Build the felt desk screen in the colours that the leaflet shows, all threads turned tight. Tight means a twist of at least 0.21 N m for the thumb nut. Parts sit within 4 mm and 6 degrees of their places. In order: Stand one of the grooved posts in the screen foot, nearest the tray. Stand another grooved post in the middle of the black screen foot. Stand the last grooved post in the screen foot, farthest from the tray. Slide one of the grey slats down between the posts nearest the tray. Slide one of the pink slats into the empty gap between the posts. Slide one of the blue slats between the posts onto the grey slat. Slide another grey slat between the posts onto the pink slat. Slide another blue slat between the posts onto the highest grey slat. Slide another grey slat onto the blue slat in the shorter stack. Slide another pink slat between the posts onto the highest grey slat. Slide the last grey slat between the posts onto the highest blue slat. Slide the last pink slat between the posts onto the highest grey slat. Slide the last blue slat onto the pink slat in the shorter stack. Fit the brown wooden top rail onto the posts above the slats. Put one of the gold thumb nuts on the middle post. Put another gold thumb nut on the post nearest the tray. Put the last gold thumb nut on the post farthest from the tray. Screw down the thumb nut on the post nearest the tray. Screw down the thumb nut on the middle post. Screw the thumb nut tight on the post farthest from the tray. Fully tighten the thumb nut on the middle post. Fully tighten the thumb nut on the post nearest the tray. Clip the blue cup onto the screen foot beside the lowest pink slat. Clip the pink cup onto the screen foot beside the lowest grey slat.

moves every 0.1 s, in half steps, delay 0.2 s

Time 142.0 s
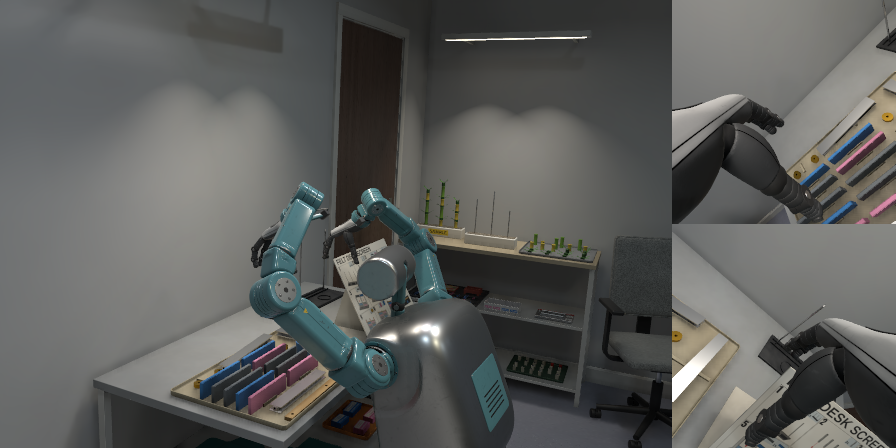C511 R509619726500600500414500551096t515488623i521606624m504606625e577612752 L464605641500600500586500449097t515512623i521394624m504394625e470605575

hold
E491493
E468475
E435449
E403423
E378404
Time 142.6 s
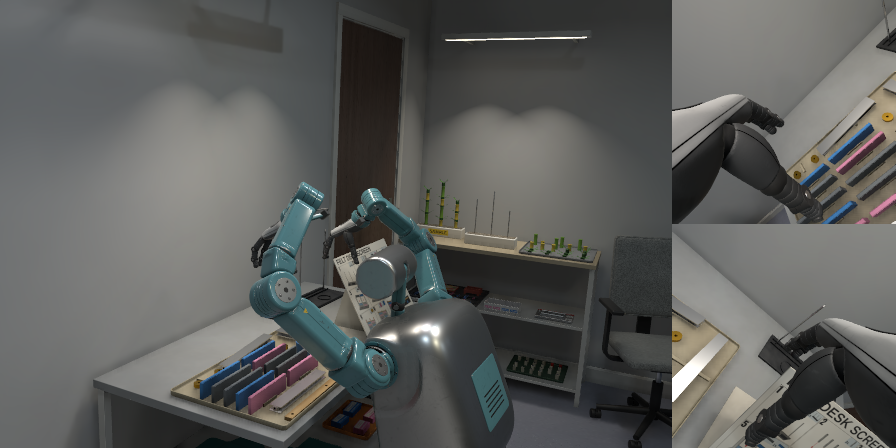C511 R508619726500600500414500551096t515488623i521606624m504606625e577612752 L464605641500600500586500449097t515512623i521394624m504394625e470605575

E367395
E370398
E388412
E417435
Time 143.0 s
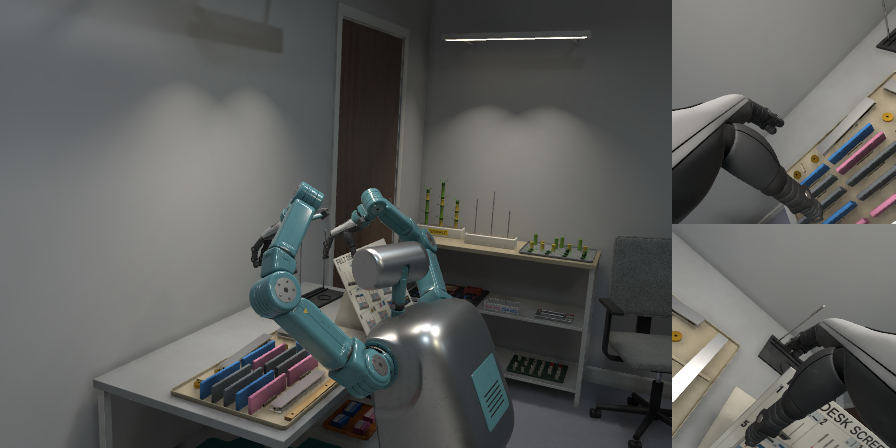C511 R509619726500600500414500551096t515488623i521606624m504606625e577612752 L464605641500600500586500449097t515512623i521394624m504394625e470605575

hold
hold
hold
hold
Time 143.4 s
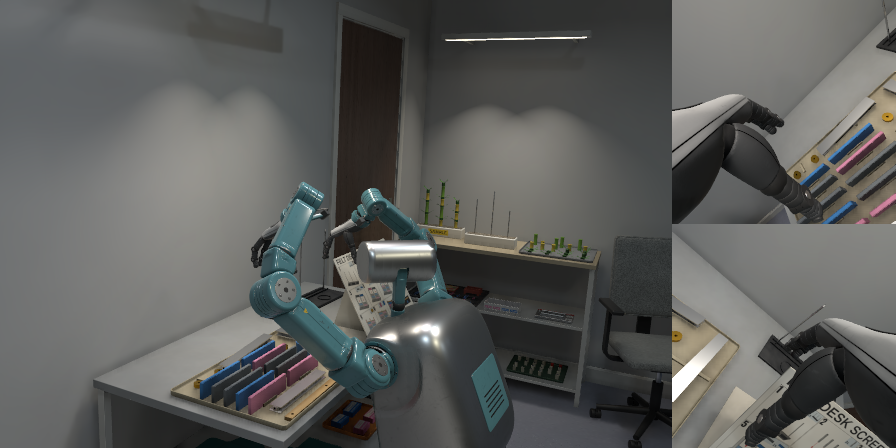C511 R509619726500600500414500551096t515488623i521606624m504606625e577612752 L464605641500600500586500449097t515512623i521394624m504394625e470605575

hold
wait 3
R500494500 L502494499
R502486499e494496500 L502486499e504488499
R503478497e492490500 L502478499e507480498
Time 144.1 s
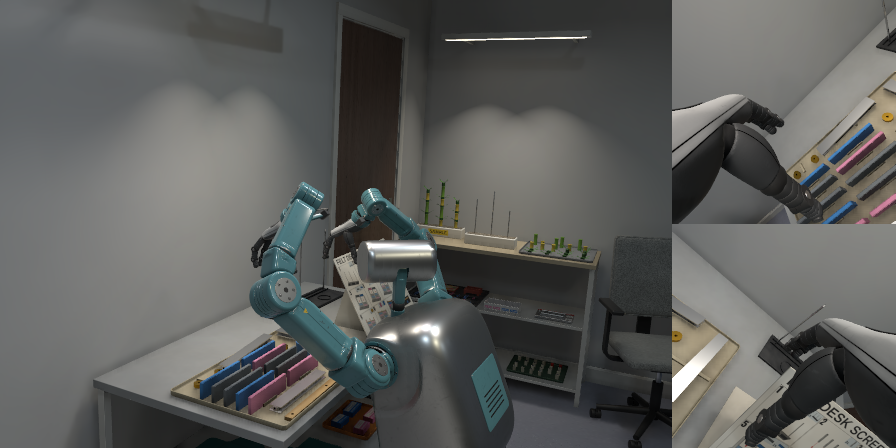C511 R508619726500600500414500551096t515488623i521606624m504606625e577612752 L464605641500600500586500449097t515512623i521394624m504394625e471605576

R502474499e494482499 L502472499e507474498
R502468500e497476497 L502468499e507470498
R502462499502500500500e500470494 L502462499e509464498
R502454499e498464491 L502454499501500502500e510460501
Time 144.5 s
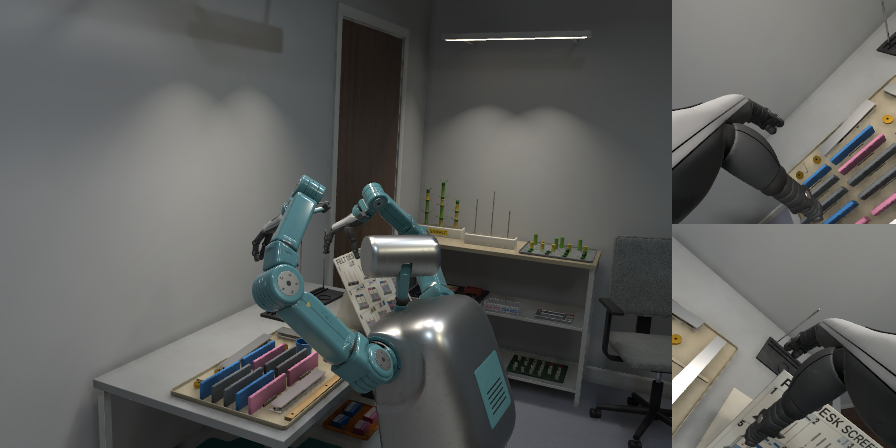C511 R509613726500600500414500551096t515488623i521606624m504606625e575608751 L465599640500600500586500449097t515512623i521394624m504394625e472599575

R500448500e499460489 L500448500e512458503
R500444500e497458487 L500444500e515454508
R500450500e501460488 L500452500e513458505
R500458500e504464491 L500458500e510462502
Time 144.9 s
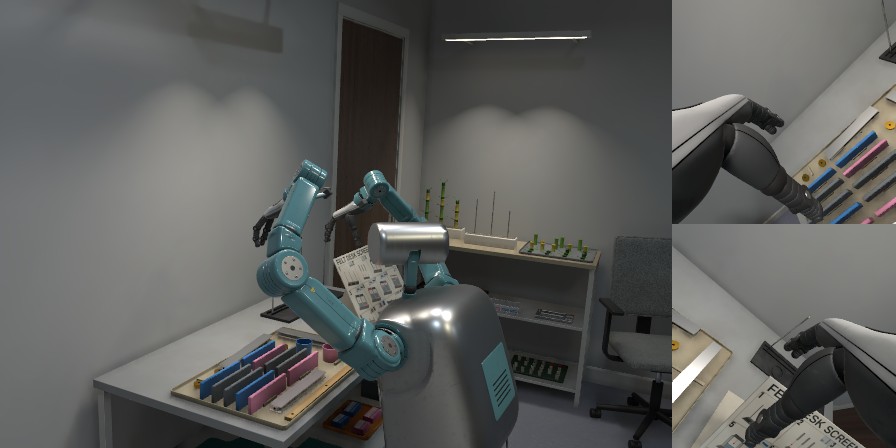C511 R510601726499600501414499551096t515488623i521606624m504606625e575600749 L465586640499600501586501449097t515512623i521394624m504394625e475590576

R500458500500500502500e504462491 L500458500e510460502
R500456498e504462491 L502456500e512460503
R500458498e502462490 L500458500e510462501
R500460500e502462490 L500460500e510462501
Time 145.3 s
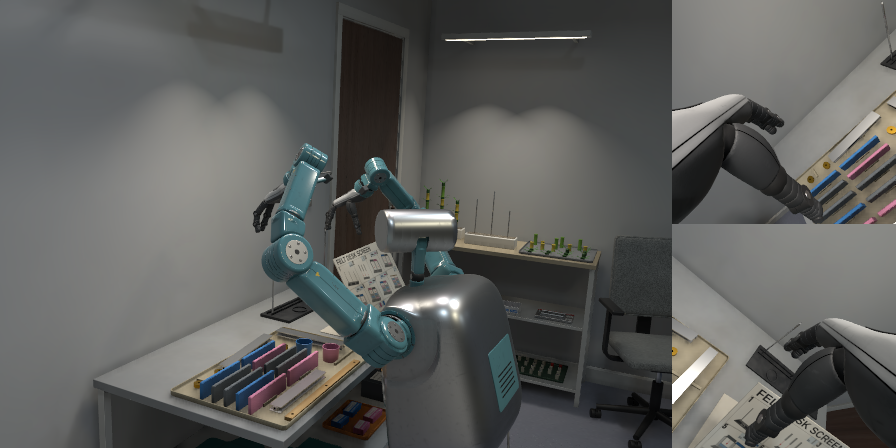C511 R510592725499600500414499551096t515488623i521606624m504606625e576591746 L465578640499600501586501449097t515512623i521394624m504394625e477582577

R500460502e504462491 L498460500e510462501
R500462500e502464490 L500460500e508464502
R500458500e502462490 L500458500e510462502
R500458500e502460490 L500458500e510462502
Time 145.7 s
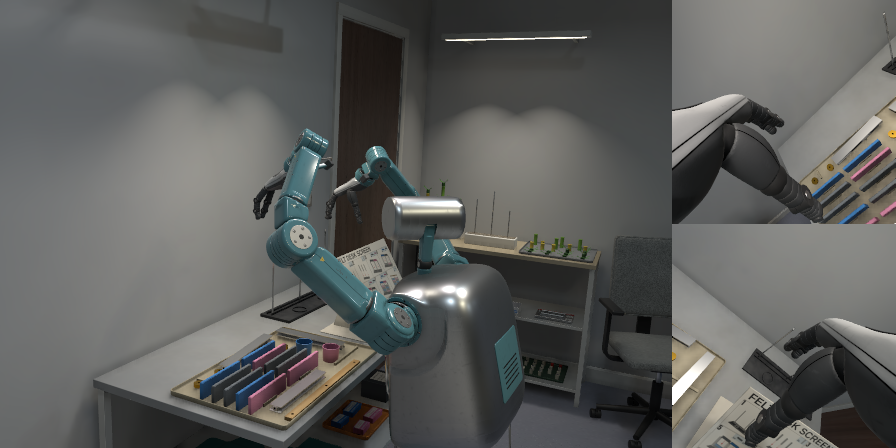C511 R510584725499600500414499551096t515488623i521606624m504606625e576583745 L465570640499600501586501449097t515512623i521394624m504394625e479574577

R500460500e504460491 L500460500e510462501
R500460500e502462490 L500462500e508462500
R498462501e502462490 L500462500e508462500
R498460500e502462490 L500460500e508462502
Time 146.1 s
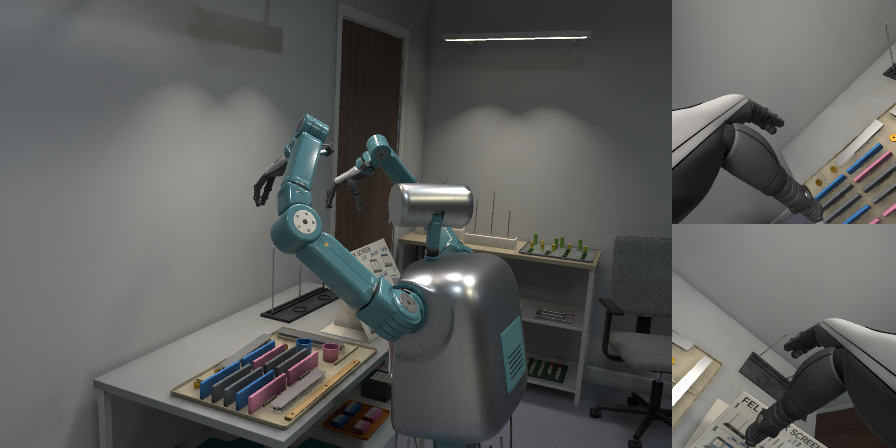C511 R510574725499600500414499551096t515488623i521606624m504606625e577575742 L465560640499600501586501449097t515512623i521394624m504394625e482565577

R500458500e501460490 L500456502e509460504
R500458500e502460490 L500458502e510460502
R500460502e502462490 L500460500e508462502
R500462500e502462492 L498462500e508464502
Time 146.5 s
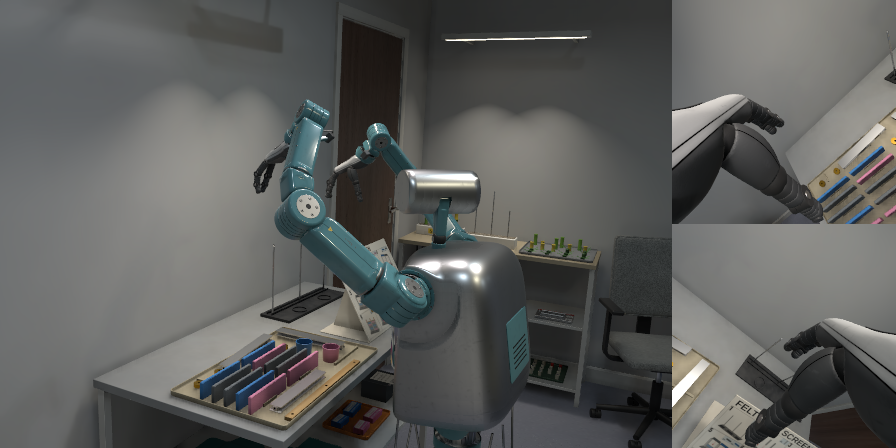C511 R509566725499600500414499551096t515488623i521606624m504606625e577567740 L465552640499600501586501449097t515512623i521394624m504394625e484557578

R500458500e501462490 L498458500e509460504
R500458500e501462490 L498460501e509462504
R500462500e500464492 L500462500500500500500e507464504
R498464501e500464492 L500464500e505464503
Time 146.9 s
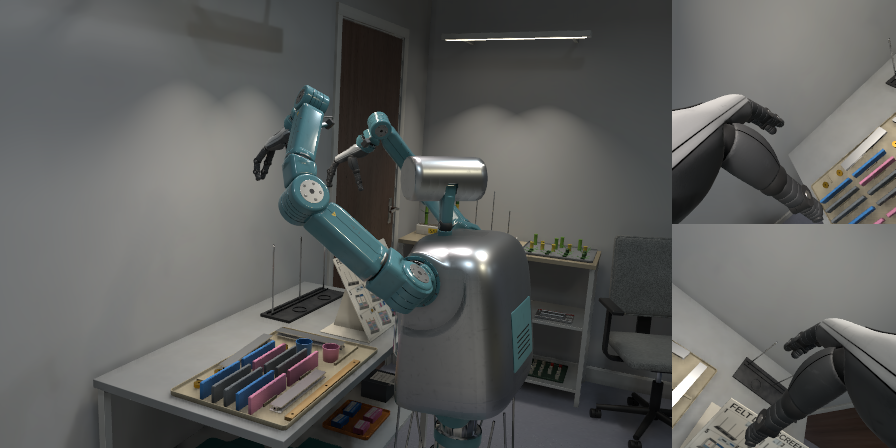C511 R509557726499600500414499551096t515488623i521606624m504606625e578559738 L465543640499600501586501449097t515512623i521394624m504394625e485549579

R498462501e500462492 L500460500e507462504
R500462500e500464492 L500462502e508462502
R500462500500500500500e500464492 L500462502e507464504
R500466500e500466494 L498466500e505466503
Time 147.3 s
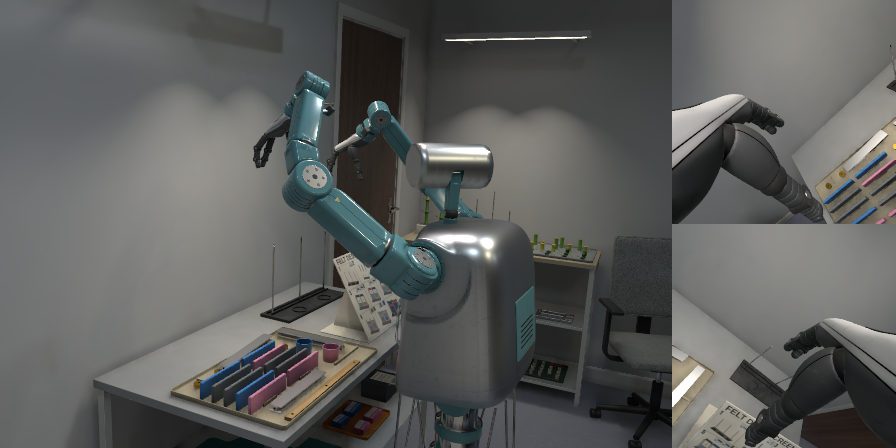C511 R509549726499600501414499551096t515488623i521606624m504606625e578551737 L465535640499600501586501449097t515512623i521394624m504394625e487541579

R498466500e500466494 L498464500e505466503
R500464500e498466493 L498466501e505466503
R500462502e498466493 L500462502e505464505
R500462502e498464493 L500460500e505462505
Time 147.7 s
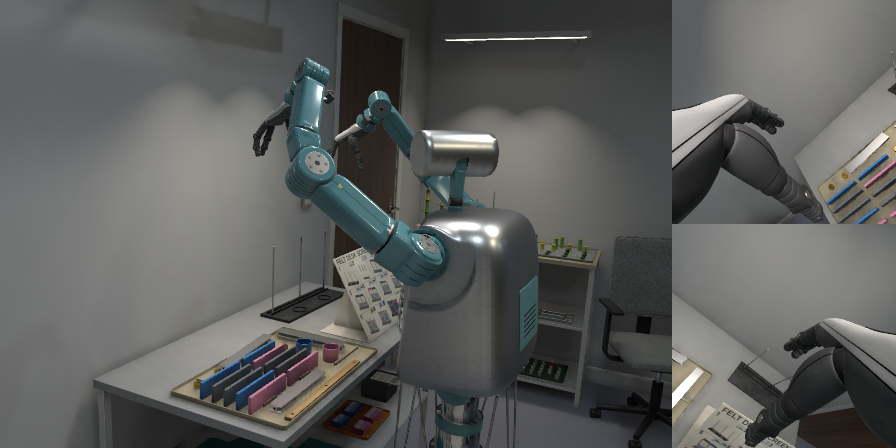C511 R509541726499600500414499552096t515488623i521606624m504606625e578544735 L465527640499600500586501449097t515512623i521394624m504394625e488534580

R498460500e498462493 L500462500e505462503
R498462500500500498500e496466493 L500464500e505462503
R500464500e495468495 L498464501e505464503
R500468502e497470497 L498466501e503466503
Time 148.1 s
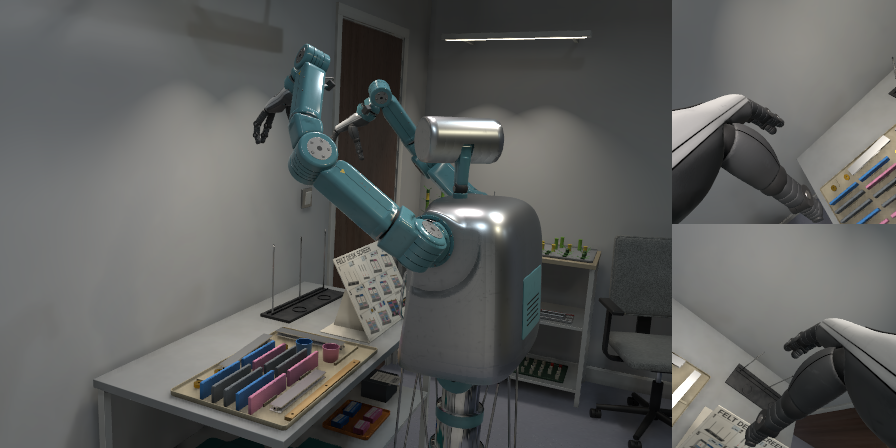C511 R509533726499600500414499551096t515488623i521606624m504606625e577536734 L465519640499600500586501449097t515512623i521394624m504394625e489526581

R498474501e498476500 L500472502498500500500e500470498
R498480500e496482501 L500480500e499476498
R500488500e492492498 L498488500
Re494502499
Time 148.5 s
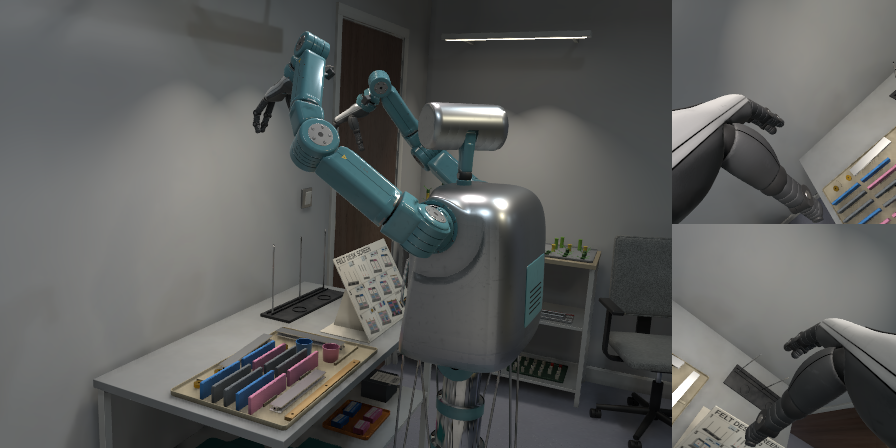C511 R509527726500600500414500551096t515488623i521606624m504606625e576531734 L464513641500600500586500449097t515512623i521394624m504394625e490520581

R498498501
hold
hold
hold
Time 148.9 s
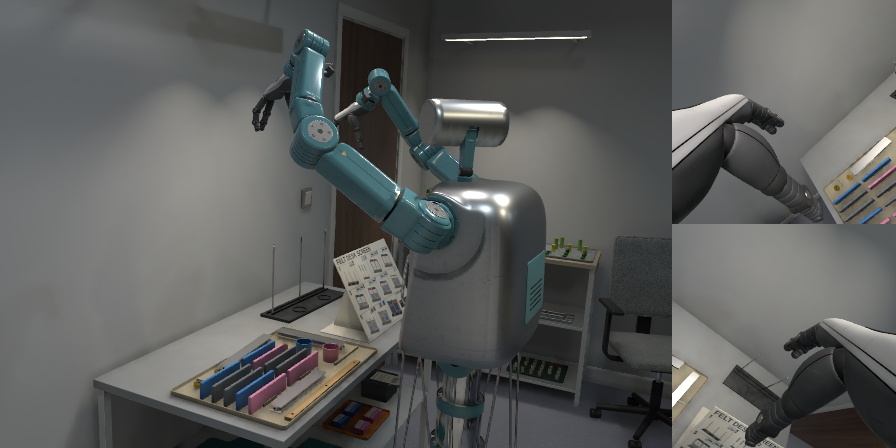C511 R508527726500600500414500552096t515488623i521606624m504606625e575531733 L464513641500600500586500449097t515512623i521394624m504394625e490519581

L500500500
B501500507
B504500520
B508499536
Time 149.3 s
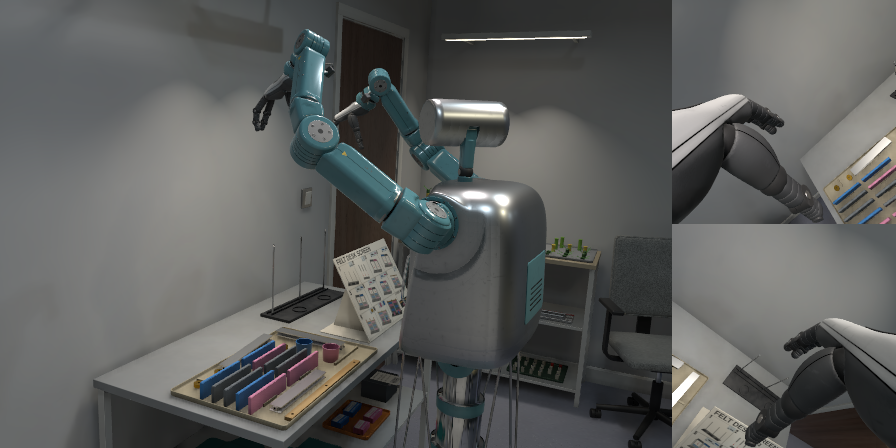C511 R508527726500600500414500551096t515488623i521606624m504606625e575531733 L464513640500600500586500449097t515512623i521394624m504394625e490519580

B511499549
L496500501501500498500 B513499559
R500500500 B514500566
B514500569
